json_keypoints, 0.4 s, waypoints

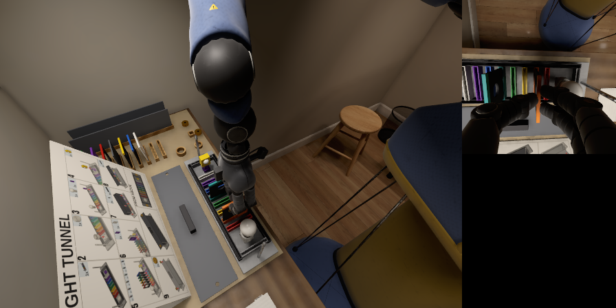R 499 -165 136, -2 8 -100, -35 93 9, 0, tips 0 -12 175, 15 10 178, -15 11 177. Base. Camera 549 94 663, -9 -62 -78, -99 13 1
{"arm": {"points": [501.0, -175.6, 255.9, 502.3, -174.9, 135.4, 495.3, -155.9, 137.2], "thumb": [0.0, -12.4, 175.5], "index": [15.2, 9.9, 177.9], "middle": [-15.2, 10.9, 177.5]}, "base": [0.0, 0.0, 0.000]}

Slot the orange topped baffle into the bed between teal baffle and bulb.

{"arm": {"points": [501.4, -174.7, 246.8, 502.7, -173.8, 126.4, 495.8, -155.1, 128.1], "thumb": [0.0, 4.9, 167.0], "index": [15.2, -4.1, 171.9], "middle": [-15.2, -1.9, 172.2]}, "base": [0.1, 0.0, 0.000]}
